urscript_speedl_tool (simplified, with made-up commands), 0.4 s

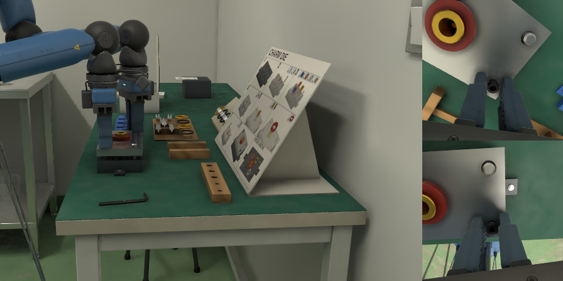R -228 291 1057, 0 100 0, 26 0 -97, 19. L -183 291 1202, 0 100 1, -52 -1 86, 19. Base. Camera 361, 1 26 97, 100 -2 0

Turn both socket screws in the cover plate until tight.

right: speedl(in_tool([0.000, 0.000, -0.002, 0.00, 0.00, -0.01]), a=5)
right: rq_move(254)
left: speedl(in_tool([0.000, 0.000, 0.000, 0.00, 0.00, -0.01]), a=5)
left: rq_move(255)
set_base([0.000, 0.000, 0.000])
